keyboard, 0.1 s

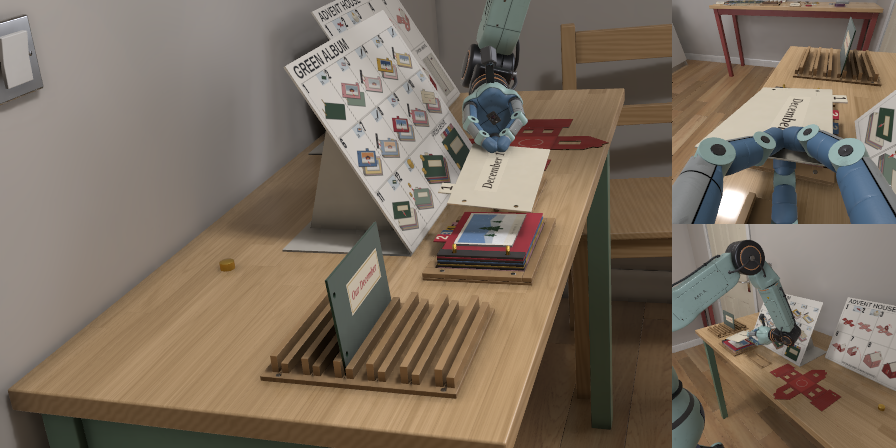R 184 401 1297, -11 24 -97, -84 50 21, 0, tips 0 -7 146, 6 2 146, -7 5 146. Base. Camera 503, -4 35 93, 99 11 0

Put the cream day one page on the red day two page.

> a1 f6 s3 z21
